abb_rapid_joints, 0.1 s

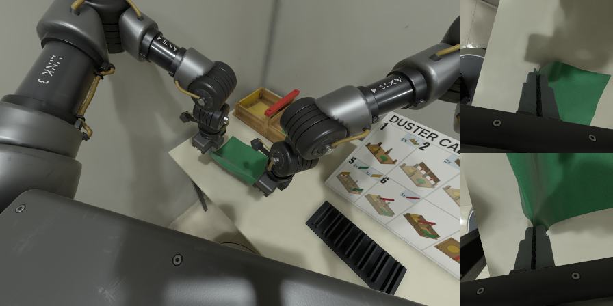R joints 106 3 -112 130 -59 -12 -33, 366 -22 99, 10 17 -98, 91 -41 2, 2. L joints 108 16 -120 121 -72 -2 78, 453 185 98, 11 18 -98, 92 -39 3, 3. Torso joints 758. Head 15 55. Camera 120 18 593, 56 15 -82, 26 -97 0
T_ROB_R: MoveAbsJ [105.6,3.1,-112.4,129.7,-58.6,-11.5,-33.2], vmax, fine, tool0;
T_ROB_R: g_MoveTo 2.2;
T_ROB_L: MoveAbsJ [107.6,16.0,-119.8,121.2,-71.7,-1.8,78.5], vmax, fine, tool0;
T_ROB_L: g_MoveTo 2.8;
Set_torso [758.2];
Set_head [14.8,54.9];

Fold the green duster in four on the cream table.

T_ROB_R: MoveAbsJ [101.5,0.1,-114.7,130.0,-57.4,-16.3,-31.5], vmax, fine, tool0;
T_ROB_R: g_MoveTo 1.9;
T_ROB_L: MoveAbsJ [104.5,16.0,-122.6,124.0,-70.2,-5.9,81.3], vmax, fine, tool0;
T_ROB_L: g_MoveTo 5.9;
